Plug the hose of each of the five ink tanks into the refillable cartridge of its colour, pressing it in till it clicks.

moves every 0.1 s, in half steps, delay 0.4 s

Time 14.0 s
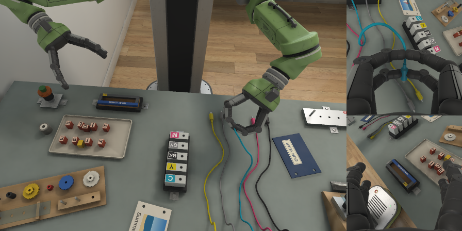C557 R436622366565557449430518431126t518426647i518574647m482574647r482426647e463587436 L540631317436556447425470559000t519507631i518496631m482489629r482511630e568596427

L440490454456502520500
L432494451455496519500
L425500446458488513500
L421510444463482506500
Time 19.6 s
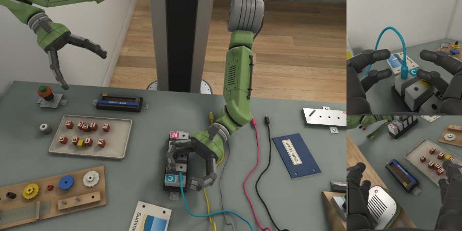C557 R436622366565557449430518431126t518426647i518574647m482574647r482426647e463587436 L506639289433499426426499567049t519533631i518468630m482468630r482532630e559605404

L545482569524522506500
L541486568534524502500
L536492562541522495500
L529496554545516487500
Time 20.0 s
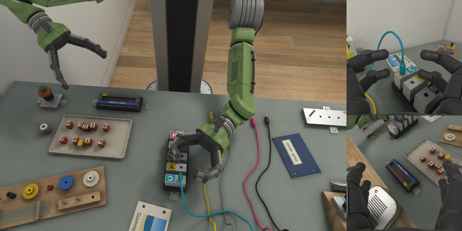C557 R436622366565557449430518431126t518426647i518574647m482574647r482426647e463587436 L511636297430497429429497570046t519531631i518469630m482469631r482531630e562608414

L525498550545510484500
L521500545545504481500
L517502541545500479500
L516502536543496476500
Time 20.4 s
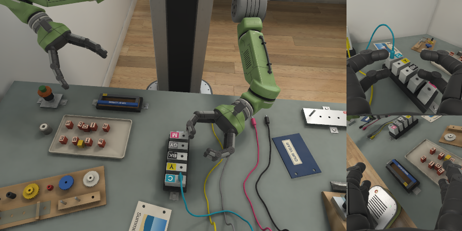C557 R436622366565557449430518431126t518426647i518574647m482574647r482426647e463587436 L519634311420515442440477577046t519531631i518469630m482469630r482531630e566606423

L515504535541492474500
L514506533541486474500
L512506532538482474500
L509506532536480474500
